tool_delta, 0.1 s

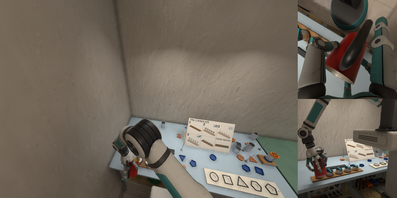R -124 873 321, 29 94 -15, -74 32 59, 77, tips 0 -46 146, 99 -33 140, 27 38 146, -27 39 146, -89 -29 145. Base. Camera 1854, 0 59 81, 100 0 0

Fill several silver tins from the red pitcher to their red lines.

R502509523501503498485t500526491i501500500m487481493r514480493l500500500 B500500500
